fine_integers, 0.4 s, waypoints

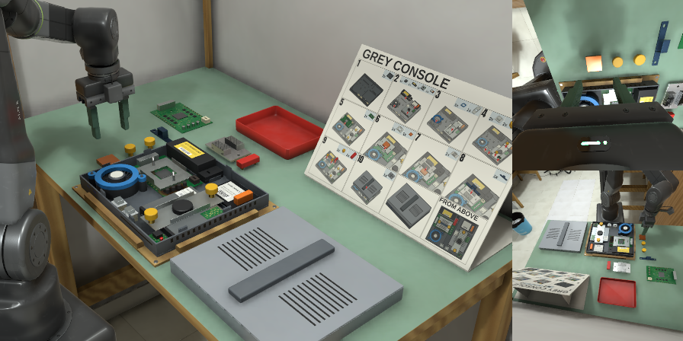R 412 189 89, 0 0 -100, 99 -13 0, 57. Base. Camera -286 -892 734, 63 58 -52, 68 -73 0
41172,18894,8878,-23650,-20675,-26,5723,0,0,0

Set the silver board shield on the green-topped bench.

44279,7218,8567,-23650,-20679,17,7719,-6,-6,0
